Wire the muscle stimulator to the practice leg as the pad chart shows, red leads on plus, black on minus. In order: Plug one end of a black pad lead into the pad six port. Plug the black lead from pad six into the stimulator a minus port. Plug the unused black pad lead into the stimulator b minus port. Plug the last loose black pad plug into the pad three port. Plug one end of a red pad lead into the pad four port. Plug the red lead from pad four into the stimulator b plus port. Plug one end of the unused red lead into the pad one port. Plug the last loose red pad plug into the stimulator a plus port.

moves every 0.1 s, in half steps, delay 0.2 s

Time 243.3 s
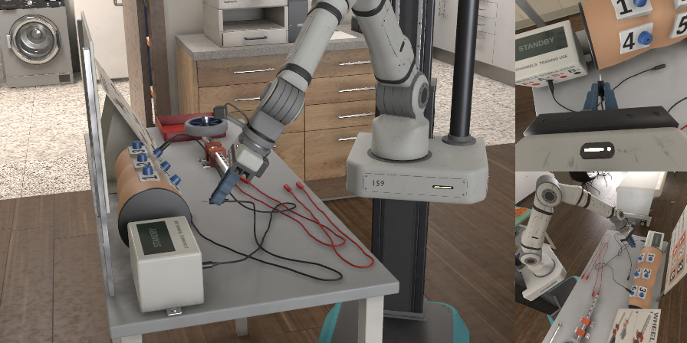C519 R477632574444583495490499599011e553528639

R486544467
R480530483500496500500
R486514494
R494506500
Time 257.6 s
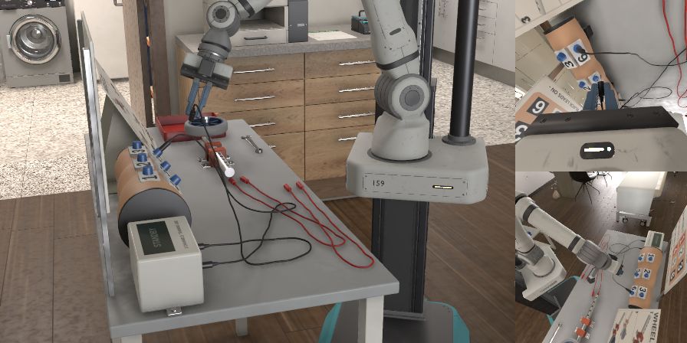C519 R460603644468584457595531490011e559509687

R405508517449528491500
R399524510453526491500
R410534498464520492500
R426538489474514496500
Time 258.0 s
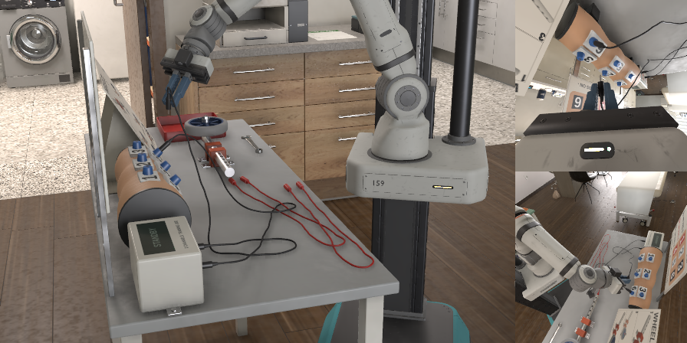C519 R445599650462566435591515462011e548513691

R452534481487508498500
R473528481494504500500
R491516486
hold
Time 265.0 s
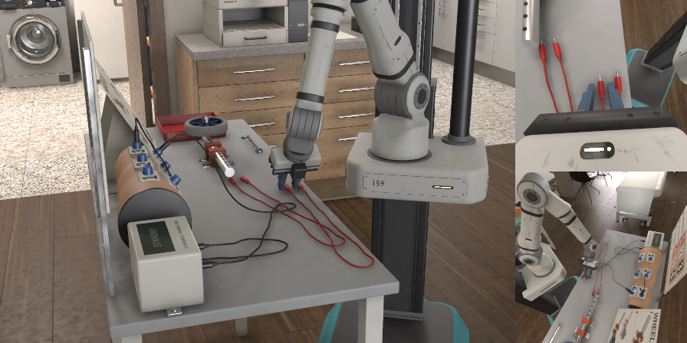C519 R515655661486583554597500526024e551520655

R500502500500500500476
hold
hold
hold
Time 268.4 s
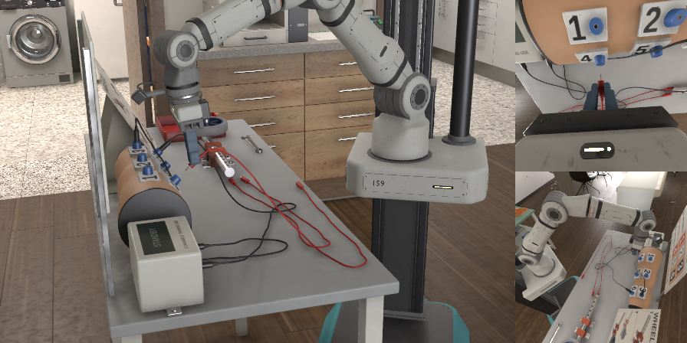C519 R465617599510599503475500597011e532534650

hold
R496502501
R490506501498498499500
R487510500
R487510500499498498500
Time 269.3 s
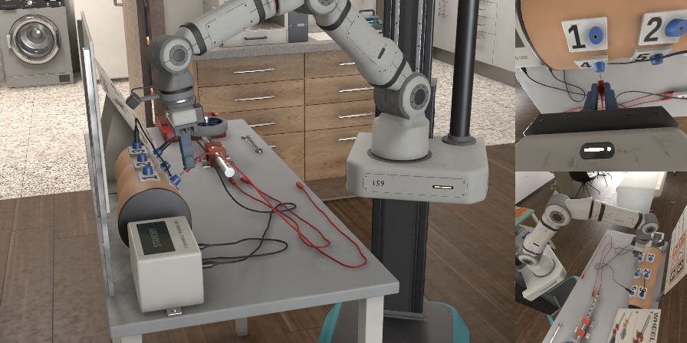C519 R462619599511599502474501596011e529537650

R479520494
R475522495
R477522494
hold
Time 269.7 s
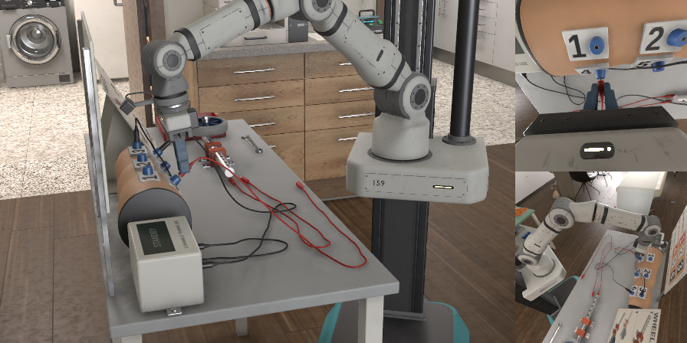C519 R459622598512599503473501596011e526540648

hold
hold
R487514498
R494508500
R501500502
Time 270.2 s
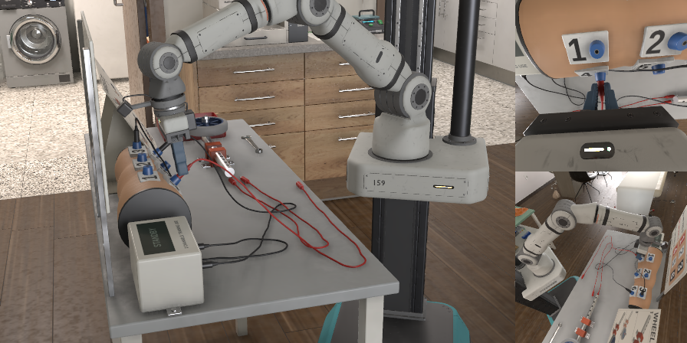C519 R459622598513599503473501596011e525542647

R502498501
hold
hold
R502498501500500500513
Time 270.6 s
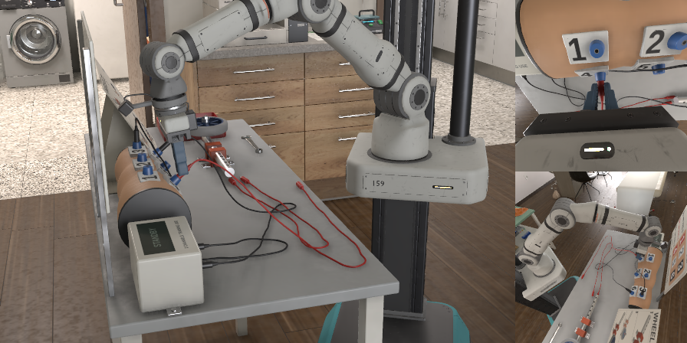C519 R459622598511599502473501596011e526540648

hold
hold
hold
hold
hold
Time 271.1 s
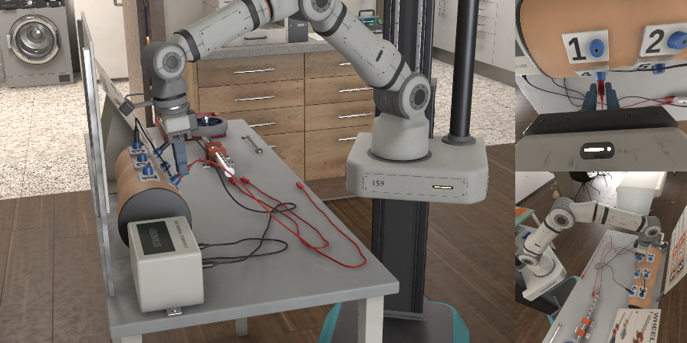C519 R459622598511599502474501596020e527540648

R501490502
R501472502500502500500
R505454511501506502500
R518444524504512505500
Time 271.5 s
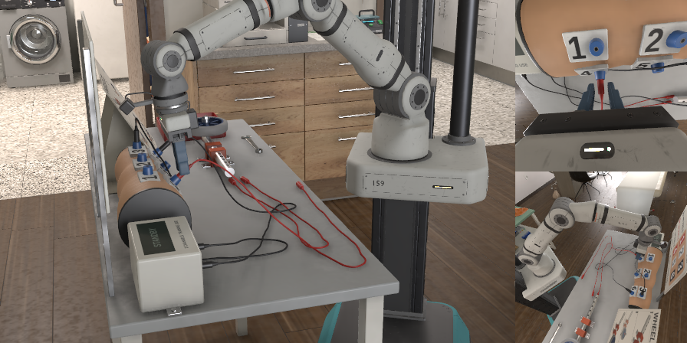C519 R459620598511599502474501597024e527539649

R536448541505520511500
R552464555509532514500
R565494568512542517500
R572522578513550521500
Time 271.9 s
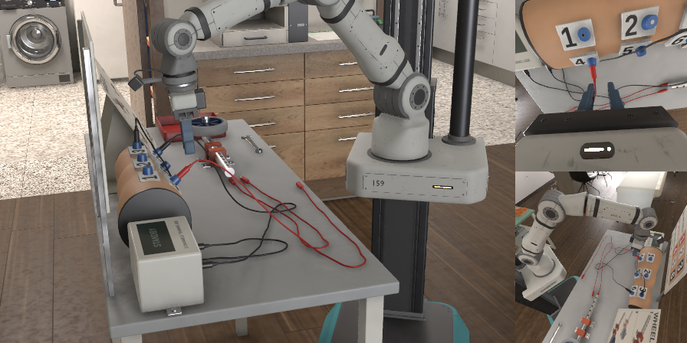C519 R465610605505600505488496599024e536528655

R576542584514554525500
R578552585514558525500
R578556585516558524500
R580556584516558524500
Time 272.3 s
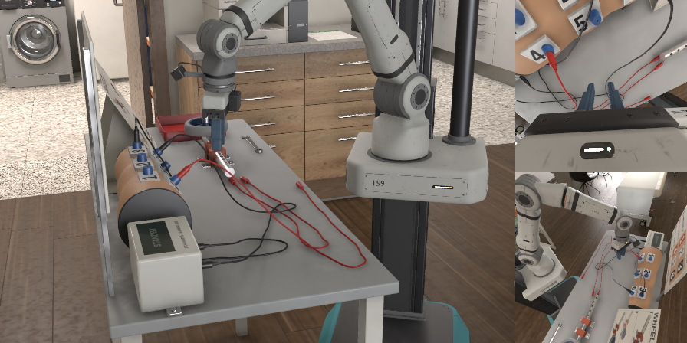C519 R478616619493599513520489597024e548519662

R581554586516558524500
R581554586514558525500
R581556586516560524500
R581556586516560524500
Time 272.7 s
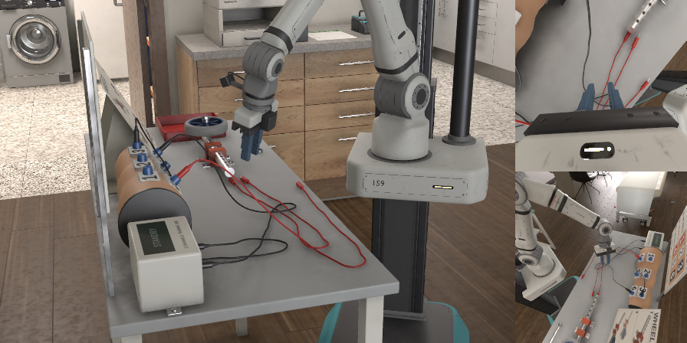C519 R497629639484594530563486577024e560512667

R580554584516558524500
R580552582514556525500
R573546574513550521500
R560538561510542518500
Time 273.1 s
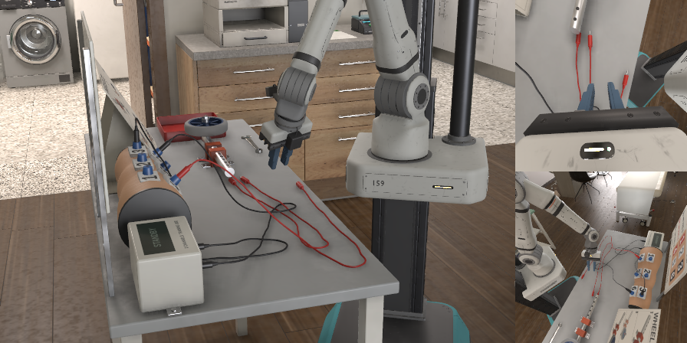C519 R511638653483588544587492549024e561512667

R539526540508528512500
R521512521504514507500
hold
hold
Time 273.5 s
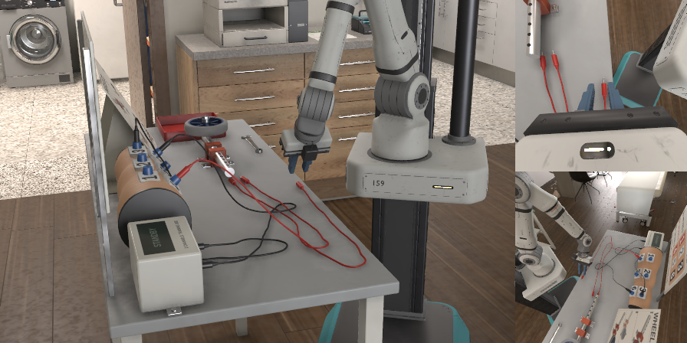C519 R522645664486583554597500526024e560513664

hold
hold
hold
R500514500
R502530499
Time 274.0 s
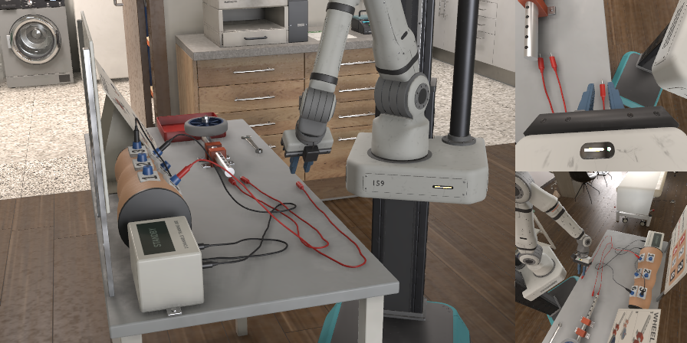C519 R522645665486583554597500525024e560513663

R502544499
R502546499499502498500
R502536499
R499522498500500500500
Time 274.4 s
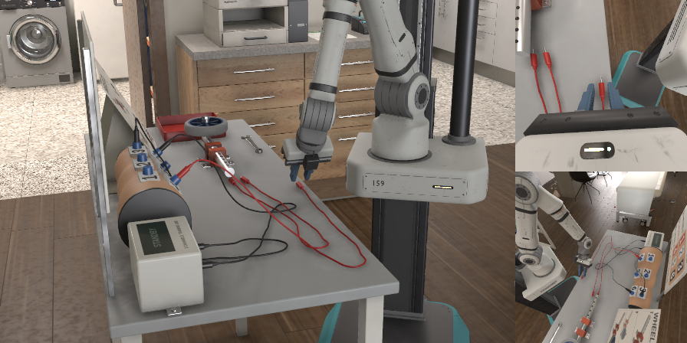C519 R523651665486583554597500525024e557516659

hold
hold
R500504500498500501503
R500504500498500501476
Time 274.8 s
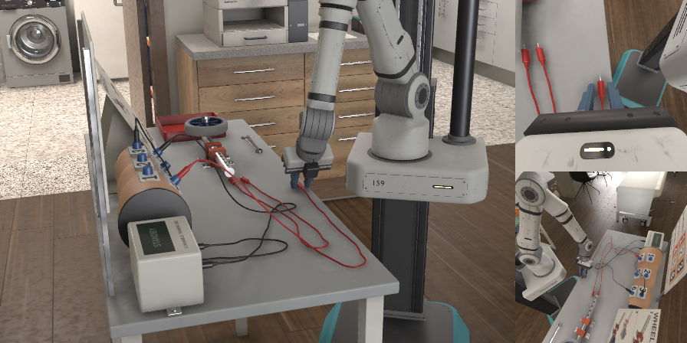C519 R523655664487583555597500524024e553519655

hold
hold
hold
hold
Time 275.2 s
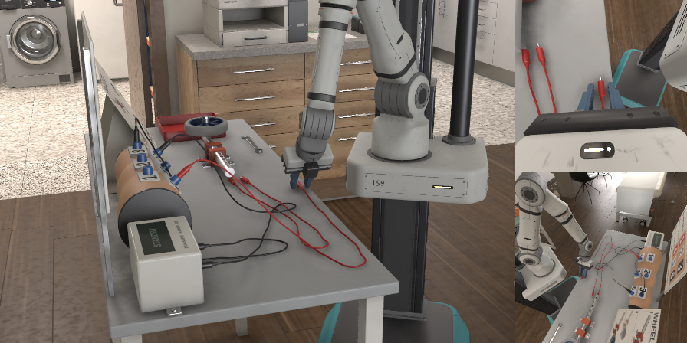C519 R523655665487583555597500524021e553519656

hold
hold
hold
R494486494500498500500
R491470484498494501500
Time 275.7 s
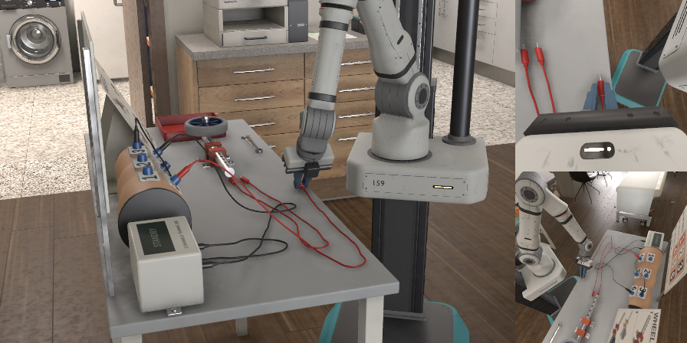C519 R523655665487583555597500524011e553519656

R487454464500488500500
R480448441500480500500
R467450412500472500500
R459454393500466500500
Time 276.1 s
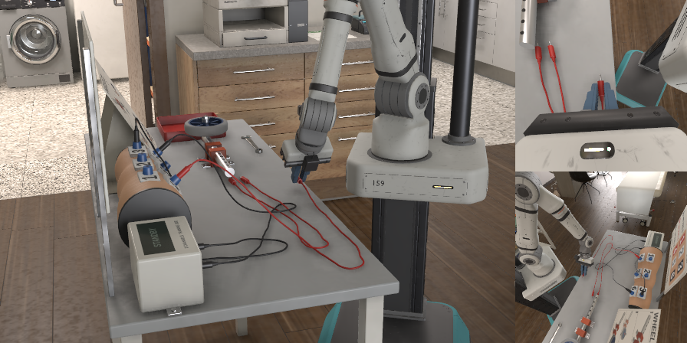C519 R521649660483583553595500530011e557516658

R455458380500462500500
R456460376500460500500
R455460374500460500500
R456460376500460500500
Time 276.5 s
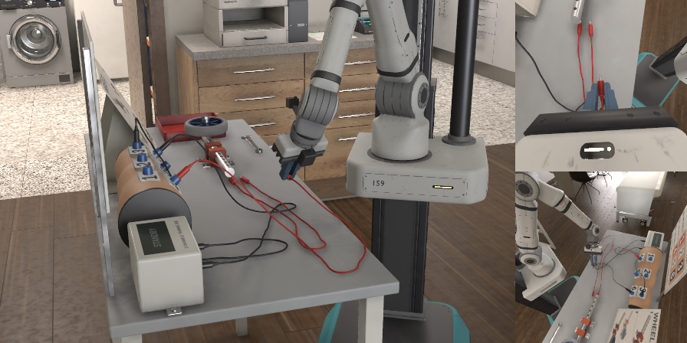C519 R513639638471583548586500552011e562516656

R453458374500460500500
R455458374498460501500
R455458374498460501500
R455460374498458501500
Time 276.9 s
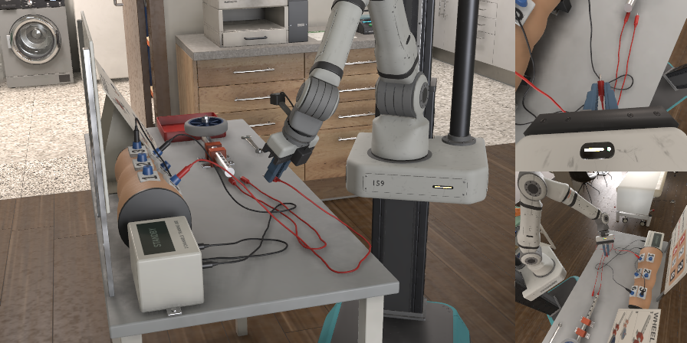C519 R502630609458583537566499575011e562519648

R455460374499458502500
R456462376499458502500
R459474379500456500500
R461490386500454500500
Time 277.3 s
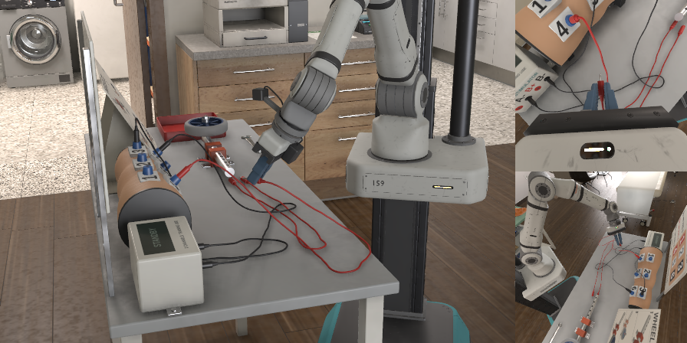C519 R493622584449583524542500591011e561525640

R466522402498448501500
R470552417498444501500
R475580432498442501500
R477594444498446501500
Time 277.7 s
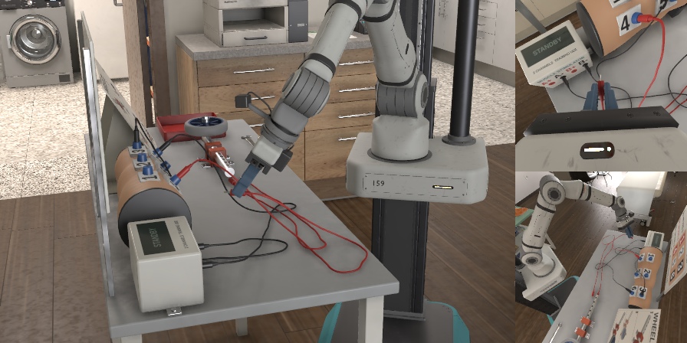C519 R487624565445583508513499599011e558530634

R477590459498456501500
R474574470498468501500
R473552479
R476534489500494500500
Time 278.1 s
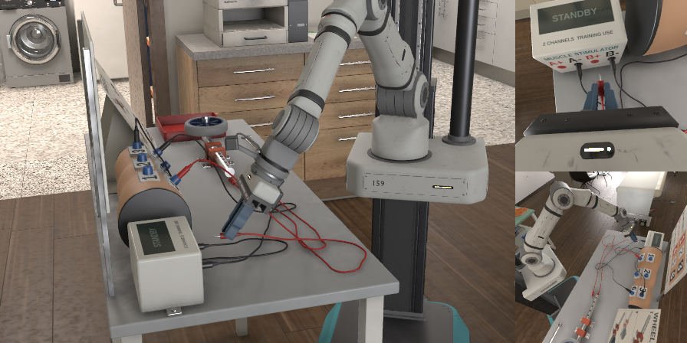C519 R482640555445583489479500598011e553537628

R484518496500498500500
hold
hold
hold
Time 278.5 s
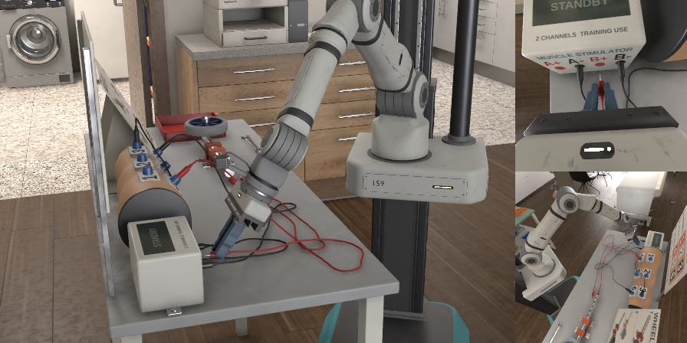C519 R478647552446583486474500597011e549543625

hold
R493498498
R485498498
R482498497
R484498496
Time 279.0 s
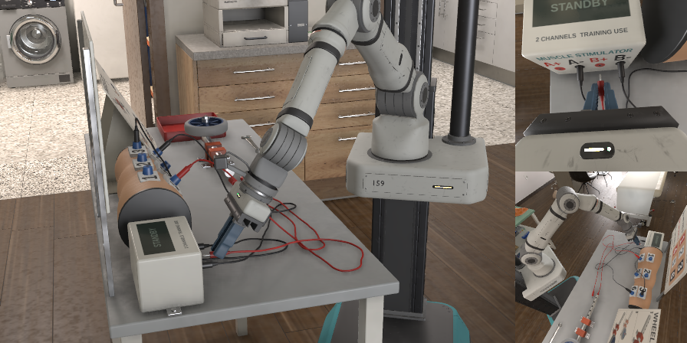C519 R477647552446583486474500597011e548543625

R486498496
R484500496
R478500496
R474500496
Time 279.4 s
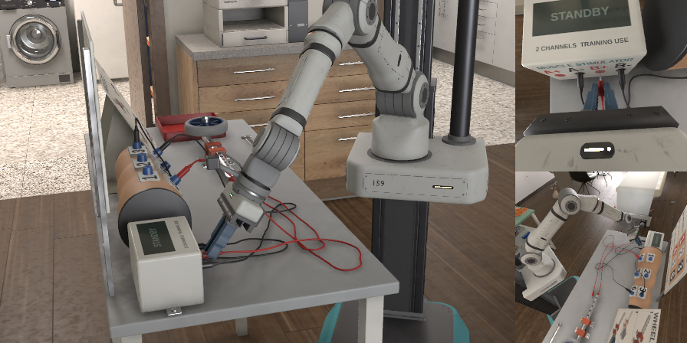C519 R474647551446583486474500597011e547545625

R470500492
R469500493
R473500494
R480500496499498502500
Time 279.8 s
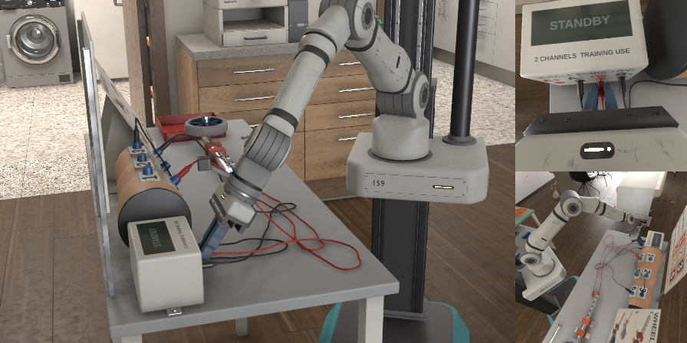C519 R470647550447584486475500597011e544548624

hold
hold
R491500499
R500500500
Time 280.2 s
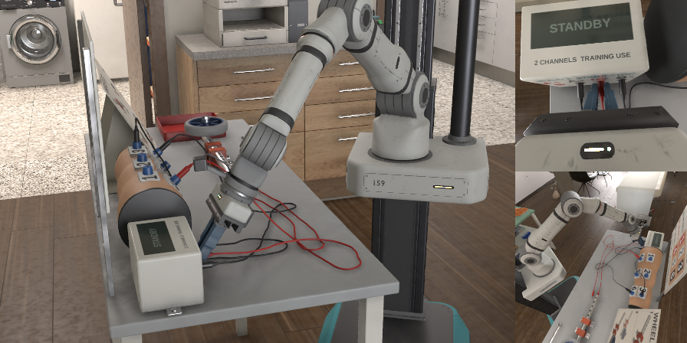C519 R470647550448584486474500597011e544548624

R502500501
hold
hold
R502500501500500500513
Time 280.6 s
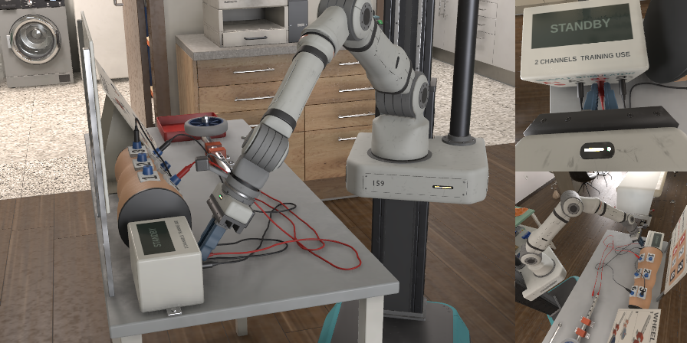C519 R470647550446583485474500596011e544547624

hold
hold
hold
hold
R500498500
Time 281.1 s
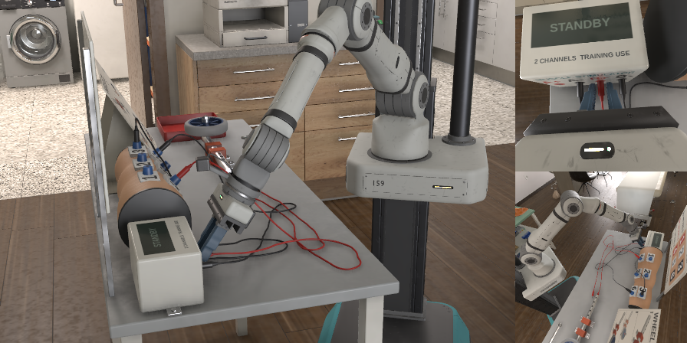C519 R470647551446583485474500596024e544547624

R501496502
R507482504
R516466510500502500500
R520442519500504500503
R519424528500506500500
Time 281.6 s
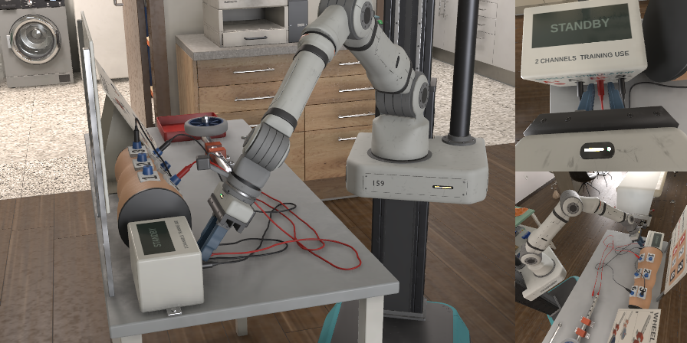C519 R470646551446583485474500597024e545546625

R515408541500510500500
R510404553500514500500
R508414573500522500500
R507434590502528499500
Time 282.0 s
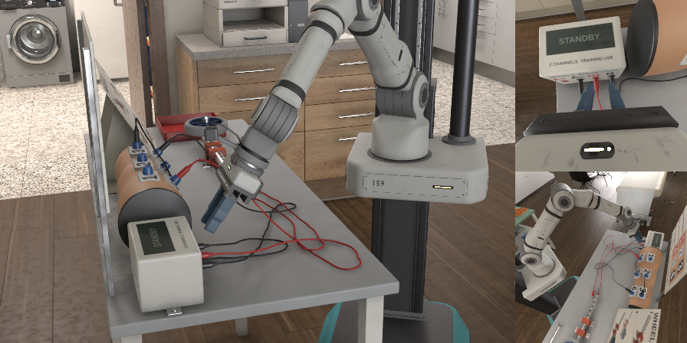C519 R474629557445583488479500598027e551533634

R506458607502534499500
R504478622499540498500
R505492632500544500500
R508498636500546500500
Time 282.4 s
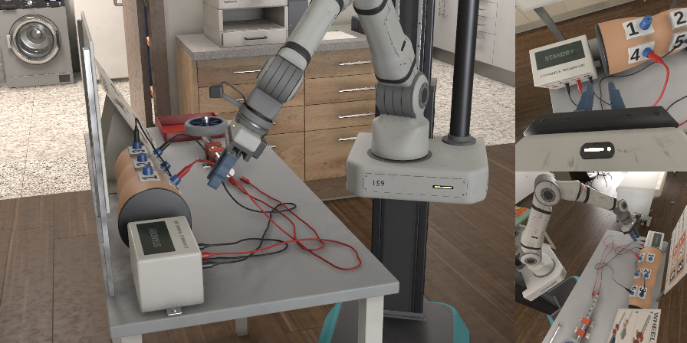C519 R476618573444583497495500600027e555525643

R510502635502546499500
R509502637502548499500
R509500637502548499500
R511500637500548500500
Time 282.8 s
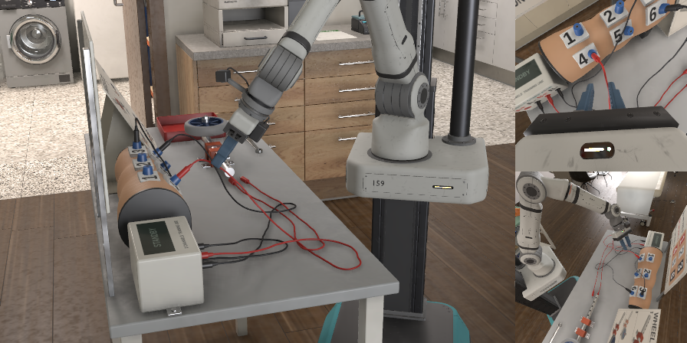C519 R477616599446583514525501597027e558518653

R511502637500546500500
R510504635502546499500
R510512629502546499500
R511524618502548499500
